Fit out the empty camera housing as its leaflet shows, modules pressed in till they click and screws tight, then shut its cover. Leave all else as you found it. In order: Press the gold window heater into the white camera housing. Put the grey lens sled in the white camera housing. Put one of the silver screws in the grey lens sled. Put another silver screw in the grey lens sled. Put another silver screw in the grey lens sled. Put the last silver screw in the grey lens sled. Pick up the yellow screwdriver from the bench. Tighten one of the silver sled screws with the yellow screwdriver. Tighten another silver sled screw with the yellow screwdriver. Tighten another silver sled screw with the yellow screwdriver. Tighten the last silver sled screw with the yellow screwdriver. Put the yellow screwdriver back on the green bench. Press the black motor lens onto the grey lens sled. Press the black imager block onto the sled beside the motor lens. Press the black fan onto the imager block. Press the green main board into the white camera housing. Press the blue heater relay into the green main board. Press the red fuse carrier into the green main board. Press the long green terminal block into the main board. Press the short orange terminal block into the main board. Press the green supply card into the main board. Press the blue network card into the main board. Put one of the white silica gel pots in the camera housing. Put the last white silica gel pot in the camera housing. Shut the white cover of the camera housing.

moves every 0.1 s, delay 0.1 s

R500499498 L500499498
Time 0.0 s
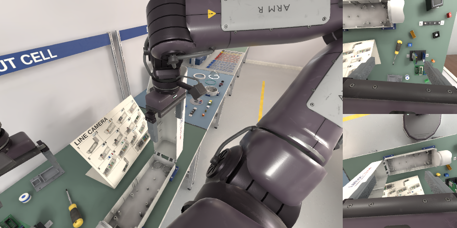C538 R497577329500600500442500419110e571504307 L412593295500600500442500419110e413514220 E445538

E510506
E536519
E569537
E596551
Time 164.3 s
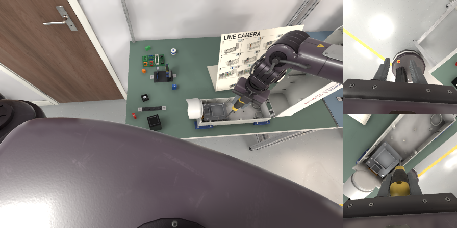C566 R571641322500600500576500435031e612543267 L378639293500600499577500564043e380528232 E520566

R500502499500556500500e498501502 Le499500502
R501502500500557500500
R501502500500557500500e497501503 Le500500501
R501502500500556500500
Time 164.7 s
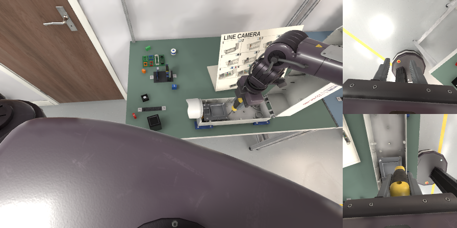C566 R571642322500600500500500400031e612546267 L378639293500600499577500564043e380528232 E520566

R501502499500556500500e497499503 Le500499501
R502502499500556500500
R502502499499556500500e499502502
R502502499499556500500e498499503
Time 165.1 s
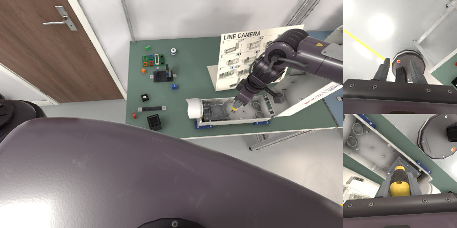C566 R571641323500600500425500434031e611545267 L378639293500600499577500564043e380527232 E520566

R502502499500556500500e499501501
R502502498500556500500e499500501 Le499502501
R502502498500553500500
R501502498500533500500
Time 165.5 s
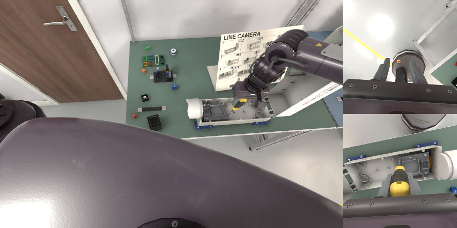C566 R572642323500600500401500513031e611545267 L378640293500600499577500564043e380528232 E520566

hold
hold
hold
R501498498500498500500
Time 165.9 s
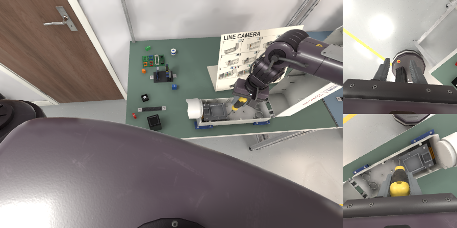C566 R572642323500600500405500531031e611547267 L378640293500600499577500564043e380528232 E520566

R501495498500492500500
R500494499499473500500e498489503
R499497498500454500500e496487504
R498498498500447500500
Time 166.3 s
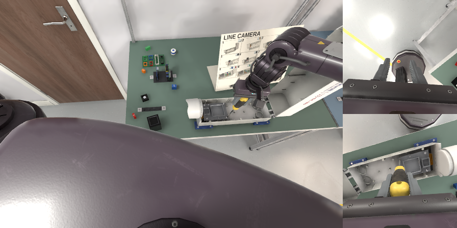C566 R572640323500600500400500501031e611544267 L378639293500600499577500564043e380528232 E520566

R499499498500446500500
R499499498500445500500e494488505
R500499498500445500500
R500499498500445500500
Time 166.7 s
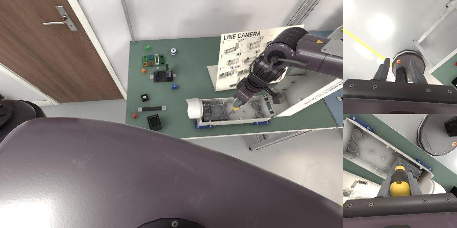C566 R571640323500600500433500426031e610539268 L378639293500600499577500564043e380528232 E520566

R500500497500446500500e495487503
R501499497500446500500
R501499497500445501500
R501499497500445501500e494486502
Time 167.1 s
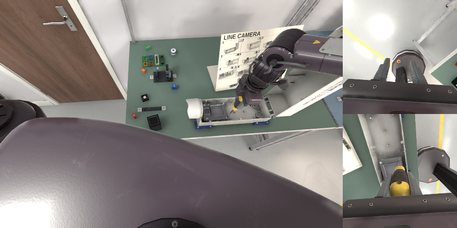C566 R571640322500600500511500401031e608534269 L378639293500600499577500564043e380528232 E520566

R502499497501446500500e497492501
R502499497501446500500
R502500497500445500500e500500500
R502499498500445500500e501504500
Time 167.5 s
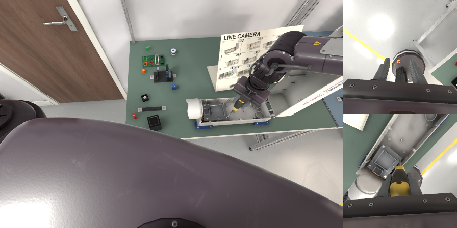C566 R571640321500600500582500442031e606530269 L378639293500600499577500564043e380528232 E520566

R502499499500446500500e501503500
R503499499500446500500e499500501
R502500499500445500500e499500501
R501499499500445500500e500500500
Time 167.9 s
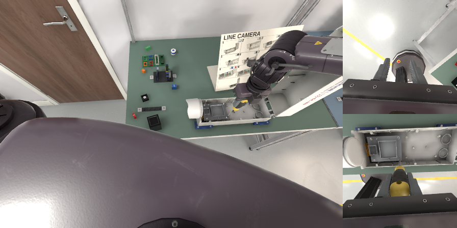C566 R572640322500600500597500523031e607531269 L378639293500600499577500564043e380528232 E520566

R502499499500445501500
R502499500500445501500e499500501
R501500500500450500500
R501504500500469500500
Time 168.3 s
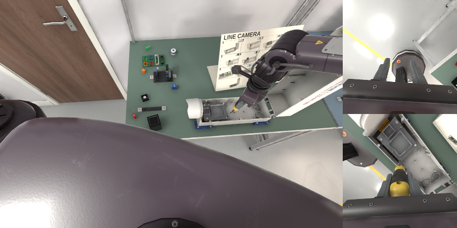C566 R573640322500600500548500588031e607530269 L378639293500600499577500564043e380528232 E520566

R500506499500493500500
R500504498500521500500
R501502497500543500500
R501502497501552500500
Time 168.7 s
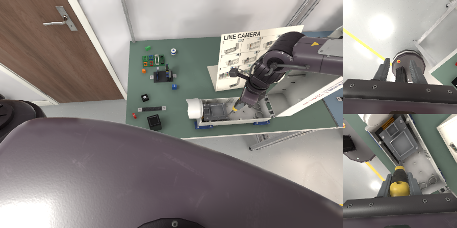C566 R573642322500600500553500585031e606531270 L378639293500600499577500564043e381528232 E520566

R500502497501553500500
R500502498500553500500
R500502498500553500500
R500502498500554500500e502510499
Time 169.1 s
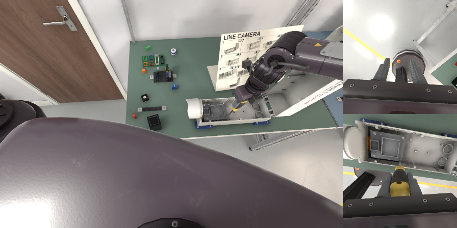C566 R572642322500600500598500521031e609537268 L378639293500600499577500564043e380528232 E520566

R500502498500554500500
R500502498500553500500e501510500
R500502499500553500500
R500502499500554500500
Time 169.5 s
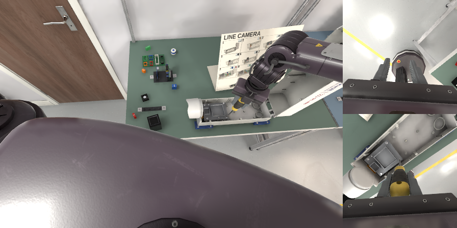C566 R571642322500600500583500444031e611541267 L378639293500600499577500564043e380528232 E520566

R500502499500554500500
R501502499500553500500e500508501 Le500501501
R501502499500553500500e498500503 Le500500501
R501502499500554500500
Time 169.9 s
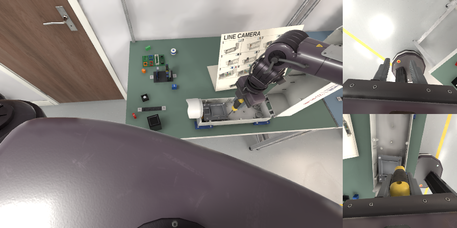C566 R571641322500600500516500401031e612545267 L378639293500600499577500564043e380527232 E520566

R501502500500554500500e497500503 Le499500502
R502502500499553500500
R502502499499553500500e498500502
R502502499500554500500e499498501
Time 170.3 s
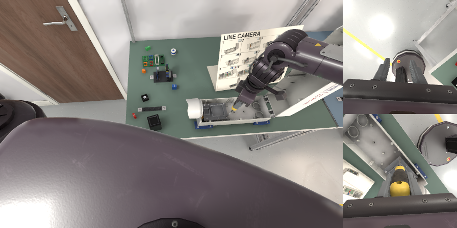C566 R571642323500600500439500421031e611546267 L378639293500600499577500564043e380528232 E520566

R502502498500550500500
R501502498500531500500
R501502498500511500500
hold
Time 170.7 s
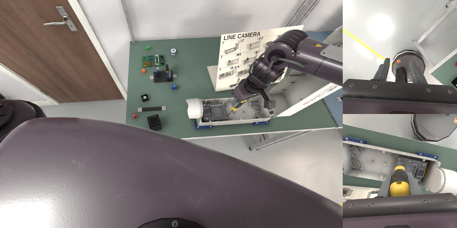C566 R571642323500600500406500466031e611547267 L378640293500600499577500564043e380528232 E520566

hold
R501502498500513500500e497493504 Le500500501
R501502499500524500500
R502502499500528500500
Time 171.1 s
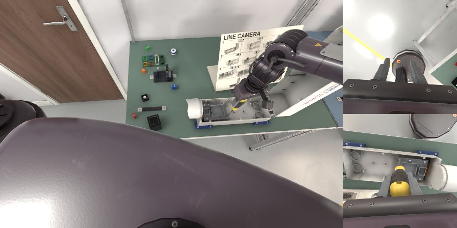C566 R572642323500600500402500478031e611545267 L378639293500600499577500564043e380527232 E520566

R502502498500529500500
R502502498500529500500e501504501
R502502498500529500500
R502502498500529500500
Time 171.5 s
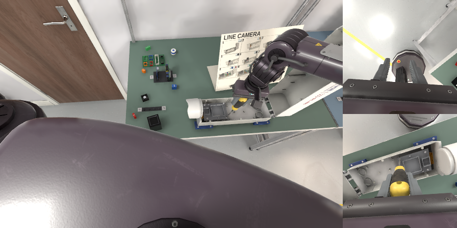C566 R572642323500600500402500520031e611546267 L378639293500600499577500564043e380527232 E520566

R502502498500527500500
R502502498500518501500
hold
hold
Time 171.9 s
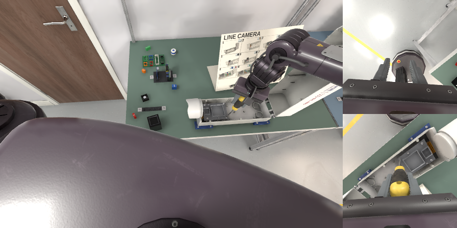C566 R572642323500600500412500547031e612548266 L378639293500600499577500564043e380527232 E520566

hold
R500502498500502500500
R500500498500501500500
R501496498500498500500
R500494498500484500500e498485503
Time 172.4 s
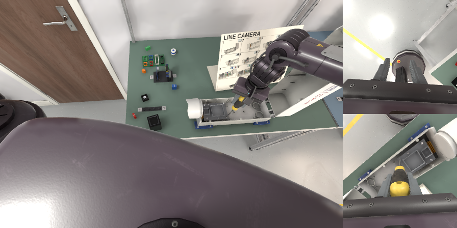C566 R572642323500600500412500547031e612549266 L378639293500600499577500564043e380527232 E520566

R500494499500463500500e495478506 Le499504500
R499497498500450500500e495483505
R498499497500447500500
R499499499500446500500
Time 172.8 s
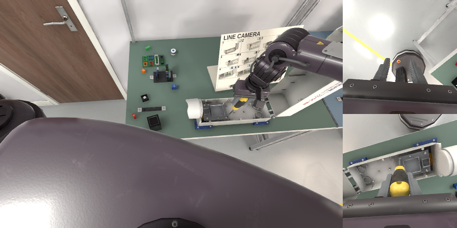C566 R572641323500600500400500500031e611542267 L378640293500600499577500564043e380528231 E520566

R500500498500446500500
R500499498500446500500
R500499497500446500500
R500501498500458500500
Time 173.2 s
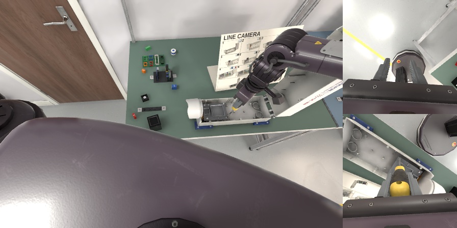C566 R571641323500600500433500426031e609539268 L378640293500600499577500564043e380528231 E520566

R500504498500481500500
R500505499500497500500
R501504498500504500500e498500502
R501502498500511500500
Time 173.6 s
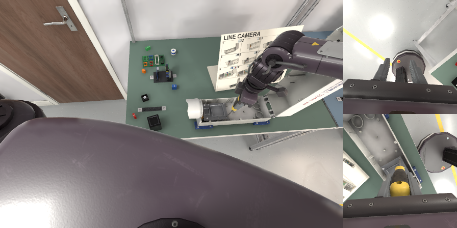C566 R571642323500600500465500406031e608538269 L378640293500600499577500564043e380528232 E520566

R501502498500519500500
R502502499500524500500
R502502499500526501500
R502502499500528500500
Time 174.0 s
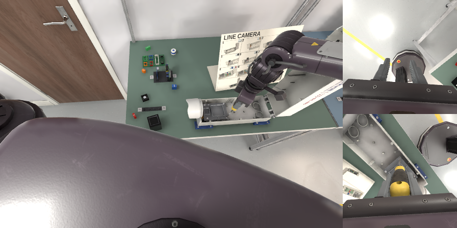C566 R571642323500600500444500417031e609538269 L378639293500600499577500564043e380528232 E520566

R502502499500528500500
R502502498500528500500e499501501
R502502498500529500500
R502502498500523500500
